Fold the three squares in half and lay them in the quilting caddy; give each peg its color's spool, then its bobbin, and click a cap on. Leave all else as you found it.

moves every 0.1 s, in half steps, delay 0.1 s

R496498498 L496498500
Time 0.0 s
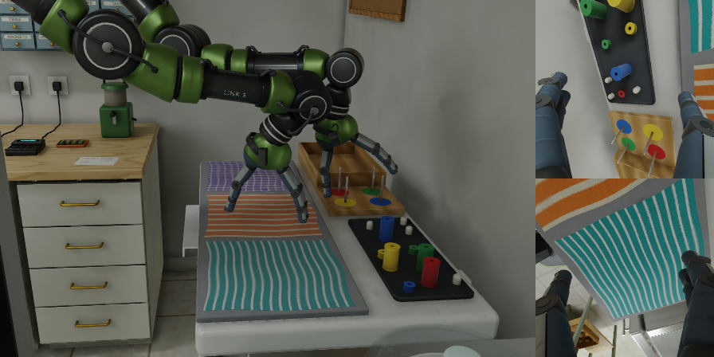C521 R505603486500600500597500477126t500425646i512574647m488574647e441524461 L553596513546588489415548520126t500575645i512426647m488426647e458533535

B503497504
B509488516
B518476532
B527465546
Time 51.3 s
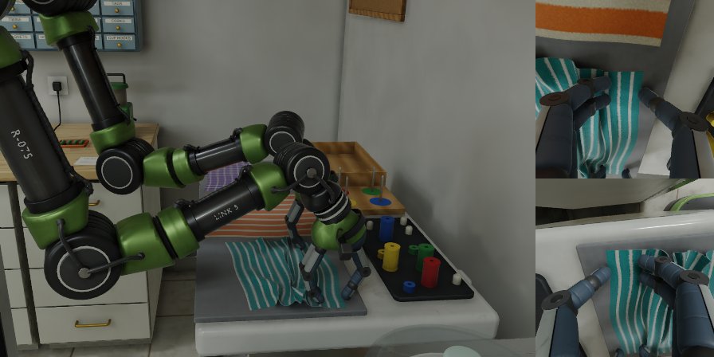C521 R534624447497600499401497488032t500475646i512524647m488524647e440592417 L529624496497600499599503512031t500525645i512476646m488476646e431591512

Lt500501500
Rt500500499
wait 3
Rt500503501i500495500m500495500 Lt500496500i500505500m500504500
hold
Rt500504501i500495500m500495500
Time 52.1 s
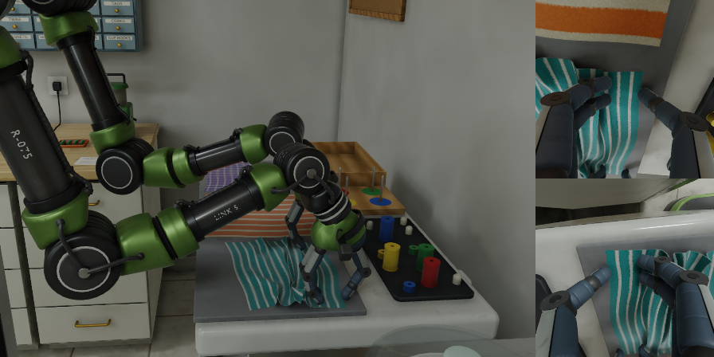C521 R534624447497600499401497488030t500476645i512522647m488522647e440592417 L529624496498600499599502512028t500523645i512478646m488478646e431591512

Rt500505500i500495500m500495500 Lt500496500i500505500m500504500
Rt500506500i500495500m500495500 Lt500496500i500505500
Rt500506500i500495500m500495500 Lt500496500i500505500m500504500
Rt500506500i500495500m500495500 Lt500496501i500505500m500504501
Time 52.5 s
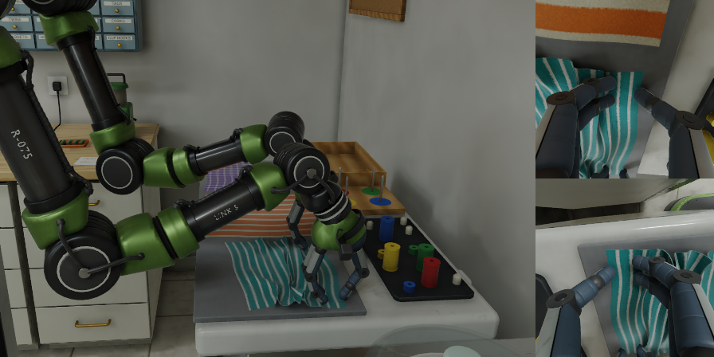C521 R534624447497600499401497488019t500480646i512516647m488517647e440592417 L529624496497600499599503512020t500519645i512482647m488482646e431591512

Rt500506500i500495500m500495500 Lt500496501i500506500
Rt500506500i500495500m500495500 Lt500495500m500504500
Rt500506500i500495500m500495500 Lt500494500i500506500m500506500
Rt500506500i500495500m500495500 Lt500494500i500506500
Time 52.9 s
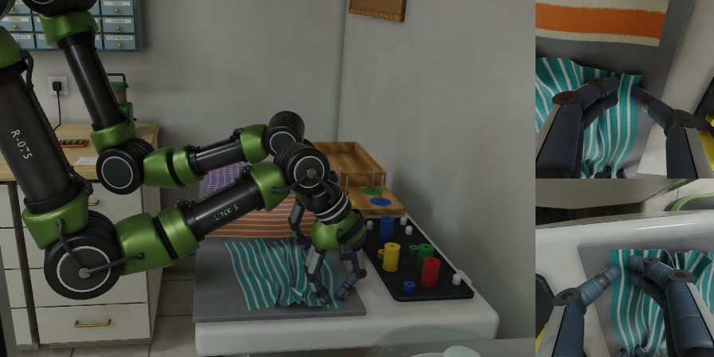C521 R534624447497600499401497488006t500487646i512510647m488510647e440592417 L529624496497600499599503512010t500514646i512486647m488487647e432591512

Rt500506500i500495500m500495500 Lt500494500i500507499m500505500
Rt500506500i500494500m500495500 Lt500494500i500502499m500506500
Rt500506500i500494500m500495500 Lt500493500m500506500
Rt500506500i500494500m500495500 Lt500493499m500506499
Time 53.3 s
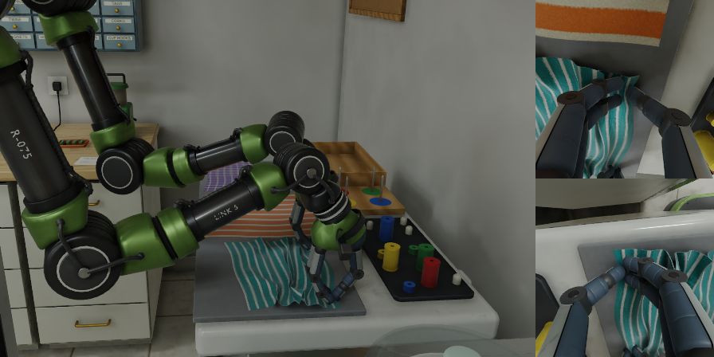C521 R534624447497600499401497488000t500493646i512505647m488506647e440592417 L529624496497600499599503512002t500509646i512490647m488490647e432591512

R498502500t500503499i500497499m500499500 Lt500493499m500502499
Rt500516492i500487494m500488495 Lt500485492i500511496m500513494
Rt500528482i500477487m500478488 Lt500474483i500522490m500523488
Rt500535475i500470482m500472483 Lt500467475i500529485m500531483
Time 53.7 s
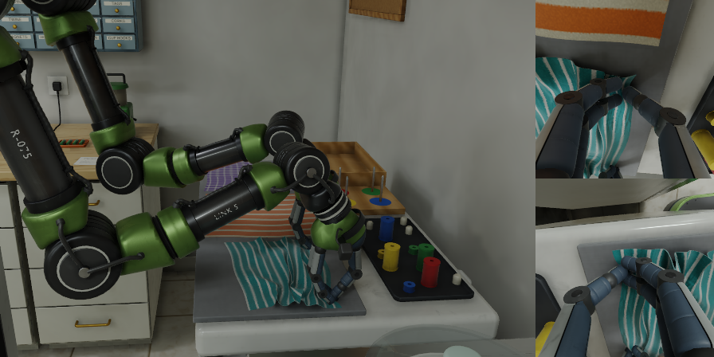C521 R534624447497600499401497488000t500496646i512503647m488502647e440592417 L529624496497600499599503512000t500505646i512490646m488491647e432591512

Rt500532476i500473483 Lt500470477i500524487
Rt500527479m500477485 Lt500474481
Rt500519485i500483489m500484489 Lt500480485i500517490m500521487
Rt500517487m500486491 Lm500521487
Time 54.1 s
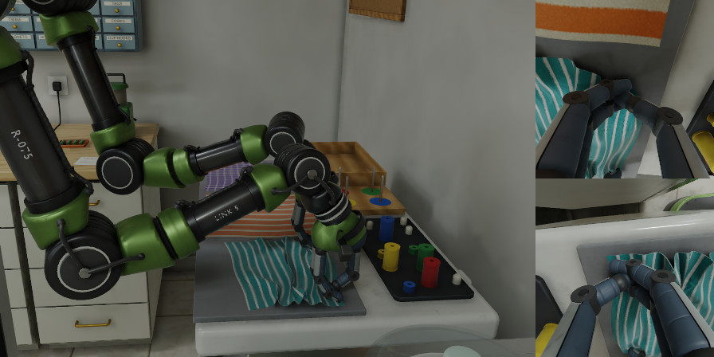C521 R534625447497600499401497488000t500510638i512491641m488491641e440592417 L529625496497600499599503512000t500495639i512499643m488499644e431591512

Ri500486491
Rt500485508i500513506m500513506
Rt500485507
Rm500511505
Rm500509504
hold
Rt500488505
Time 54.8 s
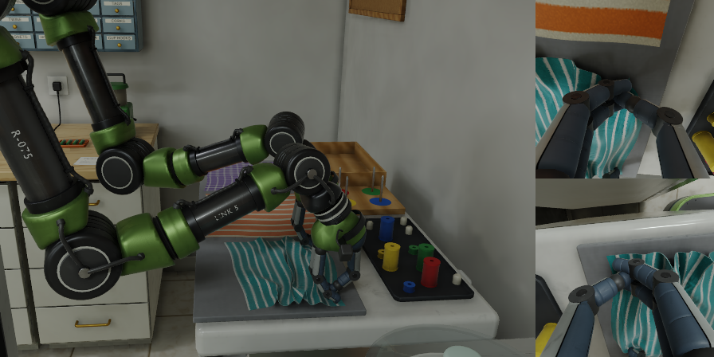C521 R534624447497600499401497488000t500506640i512495643m488495643e440592417 L529625496497600499599503512000t500495640i512499643m488499644e431591512

Ri500510504
Rm500510505
Rt500488505i500510505
Rt500487505
Rt500487504i500511505
Ri500511505m500511505
hold
Rt500489504
hold
Rt500489504i500512506m500512506
hold
Rt500489503
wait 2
Rt500491503i500513506m500513506
Ri500513506m500513506
Rt500491502
hold
Ri500513506m500513506
R498496500t500491502 L498496500
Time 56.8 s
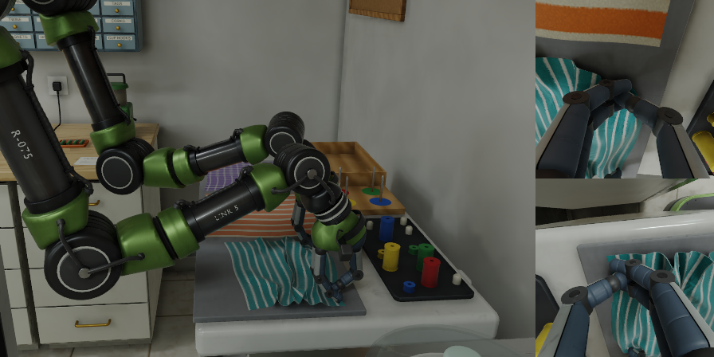C521 R534624447497600499401497488000t500502637i512491642m488491642e440592417 L529625496497600499599503512000t500495640i512499643m488499644e431591512

R498492500500500502500 L498492500500500502500
R498490500t500491502i500515507m500515507 L498490500t500483488i500515492m500518489
R500490500t500486503i500519508m500519508 L498490500t500496497i500505498m500507496
R498492500t500479503i500524508m500524508 L498492500t500514504i500492503m500492501
R498494500t500476503i500523507m500524507 Lt500521506i500485504m500485502
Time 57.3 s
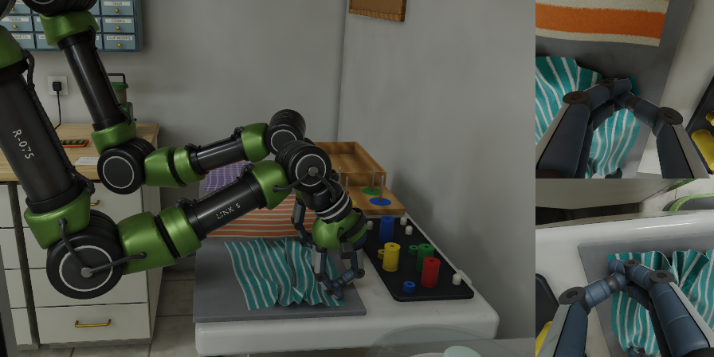C521 R534623447496600499401496488000t500501636i512490641m488490641e441592417 L529623496496600499599504512000t500496640i512498643m488498645e432591512

Rt500478504i500528509m500524509 L498496500t500518505i500488503m500488502
R498496500t500477504i500535511m500530510 L498496500t500521505i500484503m500485502
R498496500t500477506i500529511m500534512 L498496500t500509502i500493501m500493501
R498494500t500473506i500536512m500533512 L498494500t500511500i500491500m500491500
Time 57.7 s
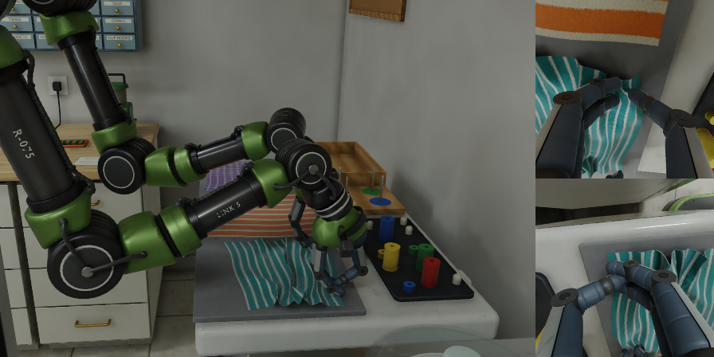C521 R534623447496600499401496488000t500497634i512488637m488488637e441592417 L529623496496600499599504512012t500515645i512486646m488486647e432591512

R498492500t500478506i500531513m500534513 L498492500t500506500
R498486500t500475506i500537513m500532513 L498486500t500505500i500494500m500495500
R498482500t500475506i500537513m500533513 L498482500
R498478500 L498478500
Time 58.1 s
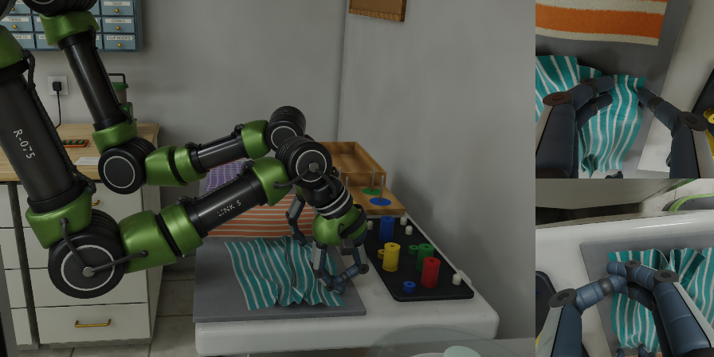C521 R534622447496600499401496488000t500496633i512489636m488489636e441592417 L529622496496600499599504512029t500524645i512478647m488478647e433591512

R498476500m500533513 L498476500
R498474500t500484505i500520504m500527506 L498474500
R498476500t500495503m500512500 L500476500
R498480500t500499503i500502499m500506499 L500480500
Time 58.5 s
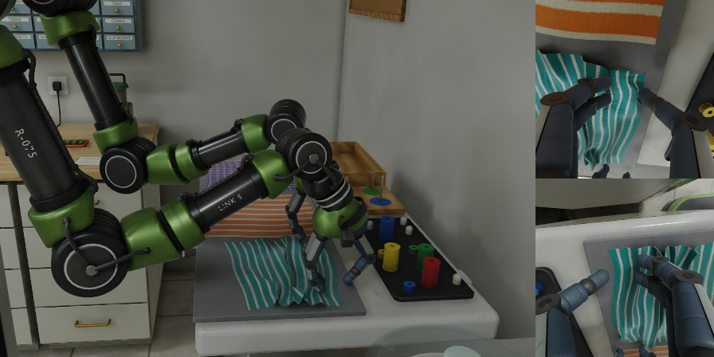C521 R534618447496600499401496488033t500472639i512524649m488520649e442591418 L529618496496600499599504512031t500525646i512476647m488477647e434590511

R498486500t500502503
Ri500499499m500500499 L498492500
Rt500502502
Rt500502501m500499499
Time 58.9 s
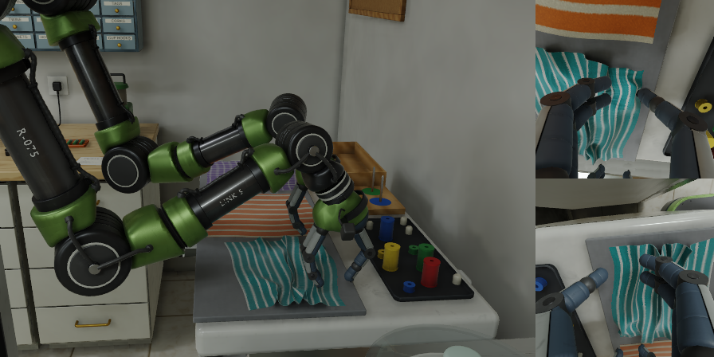C521 R534615447496600499401496488036t500472643i512525648m488525648e443591418 L529616496496600499599504512031t500525646i512476647m488477647e435590511

hold
Rt500501501
R500500500t500501501i500499499 L500500500
R506506502502500496500 L508508500502500496500
R516514505502500492500t500501501m500499500 L520514499502500492500
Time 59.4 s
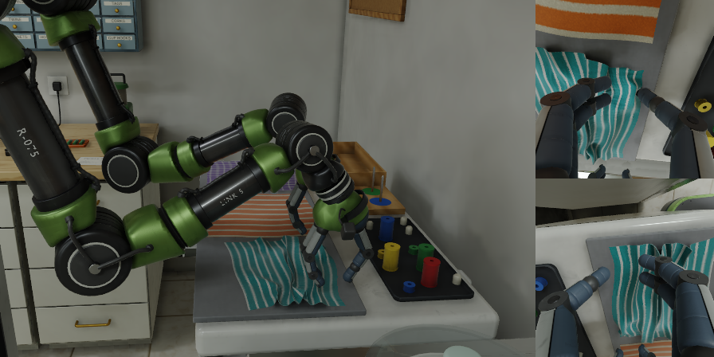C521 R534615447496600499401496488034t500474645i512524647m488525647e443591418 L529616496496600499599504512031t500525646i512476647m488477647e435590511

R528516509 L534516498502500492500
R537516512 L544516496
R537522512 L546522496
R532532510500500498500 L540530498
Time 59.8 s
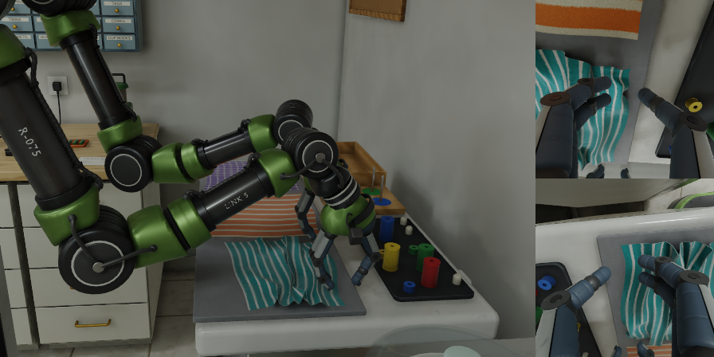C521 R539618449499600500401499488032t500475646i512524647m488524647e444591418 L535618496500600500599500512031t500525646i512476647m488477647e436589511

R518532505 L524532499
R506526502 L510524501
R500516500 L500516500
R498510500 L496510500
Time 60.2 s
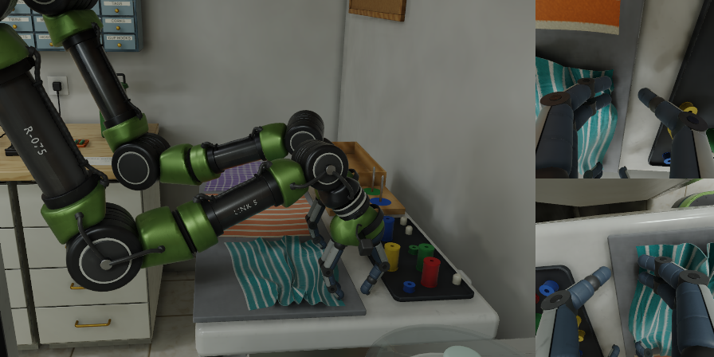C521 R543623450500600500401500488032t500475646i512524647m488524647e446590419 L540623496500600500599500512031t500525646i512476647m488477647e440588510

R502504500 L500504504
R508502500 L502504506m500499500
R512502499 L505502510
R516502499 L507502514m500499500
